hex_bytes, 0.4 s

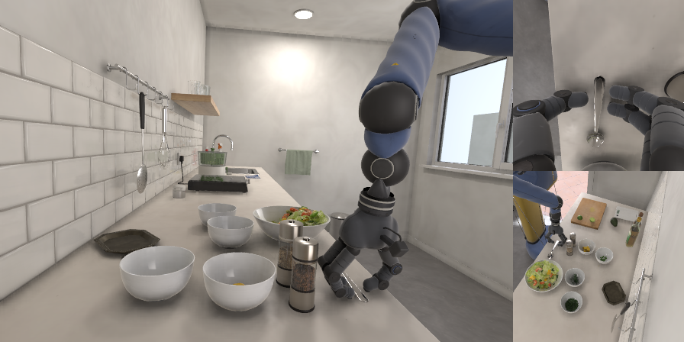R 216 285 523, -4 98 18, -98 0 -20, 30, tips 0 -27 159, 15 25 160, -15 25 160. Camera 291, 1 10 99, 100 -5 0

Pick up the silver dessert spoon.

800800800800800800DDA80083F8038007C38018007B97FE
